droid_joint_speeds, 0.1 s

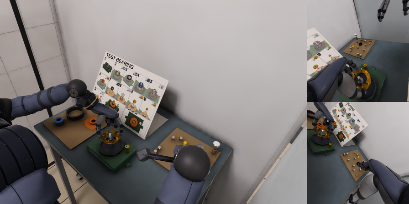R joints -16 44 41 126 68 -90 -15, 371 -422 1033, 0 -1 -100, 94 34 0, 96, tips 15 -12 123, 21 106 124, 4 106 125, -13 107 122, -28 104 102. L joints 34 11 -50 102 44 -72 20, 443 -102 946, -25 -24 -94, -70 71 0, 43, tips 15 -8 124, 15 -87 126, 6 -45 63, -11 -43 55, -22 -42 51. Torso joints 780. Base. Camera 20 -510 1568, 70 37 -62, 51 -86 6

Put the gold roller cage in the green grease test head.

[0.00, 0.00, 0.00, 0.00, 0.00, 0.00, 0.00, 0.00, 0.000, 0.000, 0.000, 0.000, 0.000, 0.000, 0.000, 0.000, 0.000, 0.000, 0.000, 0.000, 0.000, 0.000, 0.000, -0.13, 0.00, -0.06, -0.18, -0.07, 0.24, -0.13, 0.71, 0.000, 0.000, 0.000, 0.000, 0.000, 0.000, 0.000, 0.000, 0.000, 0.000, 0.000, 0.000, 0.000, 0.000, 0.000, 0.000, 0.000, 0.000, 0.00]
